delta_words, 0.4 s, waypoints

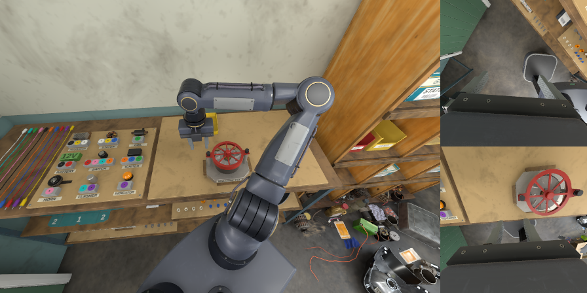R -79 485 382, 0 100 1, 100 0 9, 44. L -564 413 -113, 0 100 0, 73 0 68, 110. Base. Head -43 52. Camera 740, 0 79 61, 100 0 0

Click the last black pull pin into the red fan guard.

R left 8 up 20 near 13 tipaway 0 open 39 L right 0 tipaway 0 B500500500
